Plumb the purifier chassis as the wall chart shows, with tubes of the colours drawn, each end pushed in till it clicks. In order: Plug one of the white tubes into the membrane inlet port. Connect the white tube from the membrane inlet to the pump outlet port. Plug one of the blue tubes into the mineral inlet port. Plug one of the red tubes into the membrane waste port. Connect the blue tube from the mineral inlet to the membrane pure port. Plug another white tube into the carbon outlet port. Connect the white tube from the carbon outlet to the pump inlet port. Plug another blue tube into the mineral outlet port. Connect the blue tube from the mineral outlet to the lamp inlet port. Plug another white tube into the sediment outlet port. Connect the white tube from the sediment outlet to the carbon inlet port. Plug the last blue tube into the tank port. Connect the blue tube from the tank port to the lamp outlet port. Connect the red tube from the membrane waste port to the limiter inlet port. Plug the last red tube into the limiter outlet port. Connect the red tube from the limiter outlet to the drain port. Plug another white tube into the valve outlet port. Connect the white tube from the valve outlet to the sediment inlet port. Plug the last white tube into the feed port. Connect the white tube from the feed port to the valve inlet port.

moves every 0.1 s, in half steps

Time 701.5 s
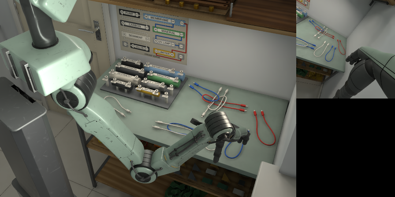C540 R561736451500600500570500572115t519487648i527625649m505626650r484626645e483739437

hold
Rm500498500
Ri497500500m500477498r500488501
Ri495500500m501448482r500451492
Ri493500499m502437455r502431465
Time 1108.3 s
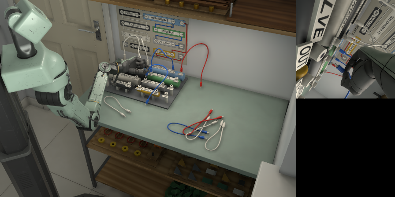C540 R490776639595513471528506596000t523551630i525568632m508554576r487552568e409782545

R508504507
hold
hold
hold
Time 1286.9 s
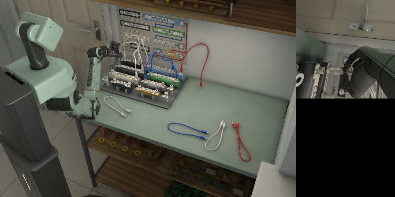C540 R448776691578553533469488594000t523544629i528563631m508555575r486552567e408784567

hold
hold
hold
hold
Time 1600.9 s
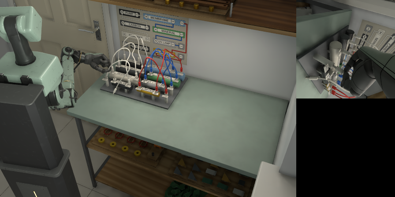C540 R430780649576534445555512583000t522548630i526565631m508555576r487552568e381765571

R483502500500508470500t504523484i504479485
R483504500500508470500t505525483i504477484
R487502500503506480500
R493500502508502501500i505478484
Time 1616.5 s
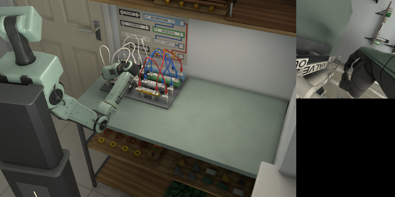C540 R433782651490541591403516482000t524545629i527563631m508555575r486552567e421781541

Rt500513493i501486492
Rt500516491i501484490
R503502499502500501500t501519489i503481487
R506500496508504509500t502520488i505481486
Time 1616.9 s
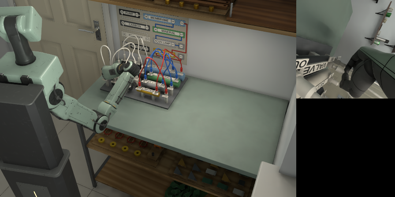C540 R433782651490540591403516482000t524545629i525562631m508555575r486552567e421781541

R509500492515508518500t502522486i505479484
R512500489520510522500t502524485i505478483
R512502489519510524500
R512502489519510524500
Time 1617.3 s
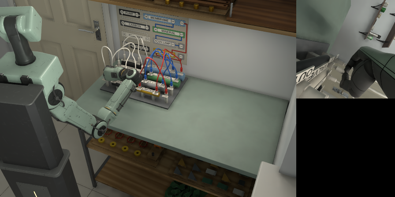C540 R435780649491527596401503490000t524546629i525562631m508555575r486552567e420784535

R510504489518510521500
R507502492502506511500
R502502494486502504500
R499500496477500500500
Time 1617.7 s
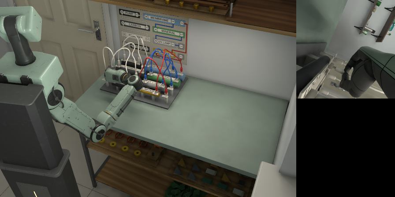C540 R437780647493524597400494494000t524546629i525562631m508555575r486552567e419786532

R499500496475498500500
R500500494475498498500
R500500494477498499500
R499502496484498499500
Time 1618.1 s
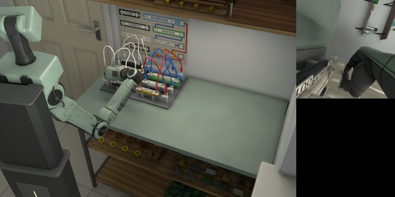C540 R437780646492541591400494494000t523546629i525562631m508555575r486552567e421784536

R501502498
hold
Rt503523485
hold
hold
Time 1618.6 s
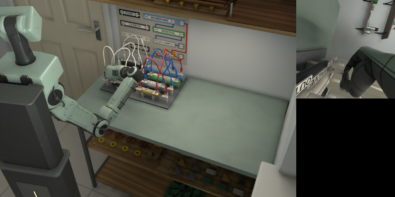C540 R437781646492544590400494494000t523546629i525562631m508555575r486552567e422783537

R498510499
R498520499
R499526497
R501528498
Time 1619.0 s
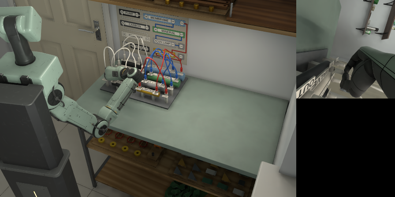C540 R437782646492543590400495494000t523546629i525562631m508555575r486552567e421783536

R499532502
R499532504
R501530498
R499532496
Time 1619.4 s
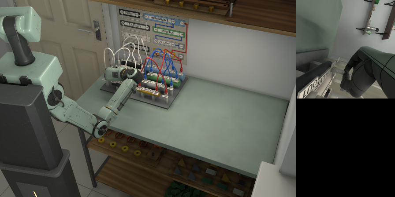C540 R437784646492543590400495494000t522547628i525562630m508555575r486552567e421783536

R499534496
R500534494
R499534496497500503500
hold
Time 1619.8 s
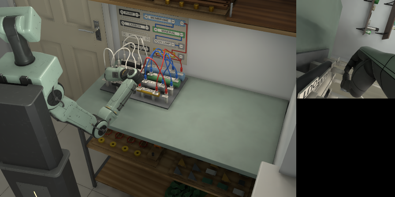C540 R437784646492543590400495494000t522547628i525562630m508555575r486552567e421783536

R501524498
R501516498
R501510498
R501506498
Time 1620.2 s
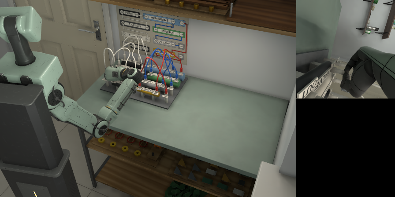C540 R437783646492544589400494494000t522547628i525562630m508555575r486552567e421783536

hold
R501506498
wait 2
Rt503520487i504481486m500499501r500500501
Rt502506495i501496495m500500502r501498505
Rt500490500i498514499m500497510r500500508
Rt500484500i497520500m500498507r500498510
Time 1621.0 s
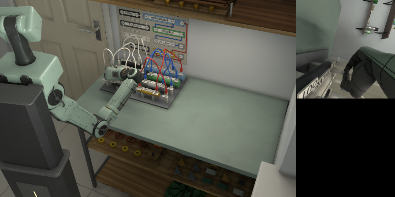C540 R437784646492544590400494494000t521545627i525566629m508553579r486550572e421783536

Rt501483502i497519501m500499509r500498508
Ri499510501m500501506r501498506
Rt501497500i500502500
R500500500
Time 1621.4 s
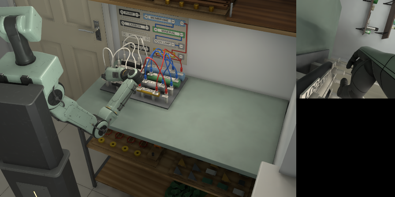C540 R437784646492544590400494494021t522529629i523584630m508552589r487548581e421784536

Rt500501500
hold
R499498497
R501496492r499500500
R502492488
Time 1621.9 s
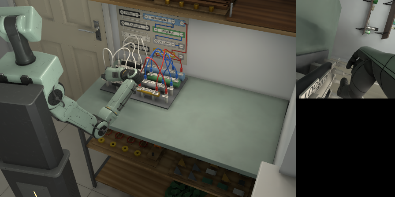C540 R437784645492544590400494494019t522530629i523583630m508553589r487548581e421784535

R501490484r499500499
R501488477r500500499
R502484471
R501476460499504497500
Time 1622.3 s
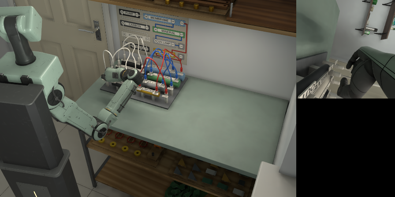C540 R437781640492544590400494494019t522530629i523583630m508553589r486548580e420785533

R500472449499506497500
R497472440499512497500
R495472435498520495500
R492480438496526494500
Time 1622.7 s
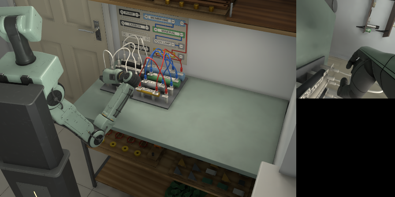C540 R437775627503545589400497504019t522530629i523583630m508553589r486548580e416789524

R485490452498530495500
R483496464499532496500
R483498471501530496500
R484494471503526497500
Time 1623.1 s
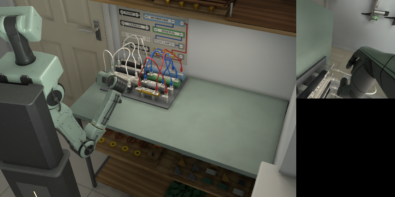C540 R435773618525546585404500528019t522530629i523583630m508553589r486548580e405794513

R485486470504522499500
R486482472504514499500
R488482479503506499500
R494486487
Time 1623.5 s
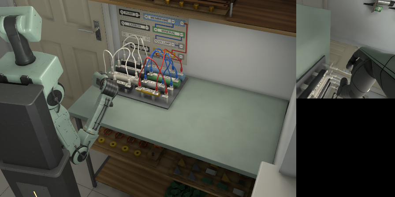C540 R432769612535544583408500538019t522530629i523583630m508553589r486548580e398796507

R498494495
R500498500
hold
hold
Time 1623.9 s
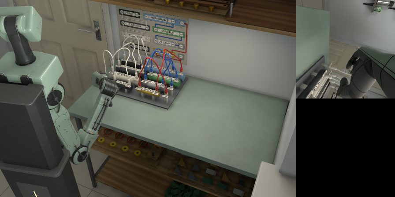C540 R432769612535544583408500538019t522530629i523583630m508553589r486548580e398796507

hold
hold
hold
hold
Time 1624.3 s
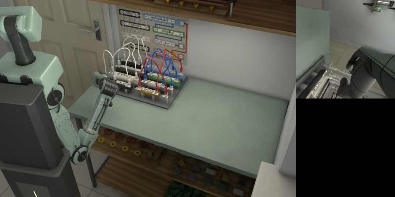C540 R432769612535544583408500538019t522530629i523583630m508553589r486548580e398796507

hold
hold
hold
hold
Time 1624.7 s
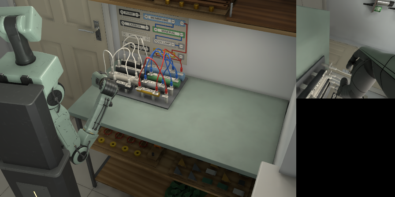C540 R432769612535544583408500538019t522530629i523583630m508553589r486548580e398796507

done
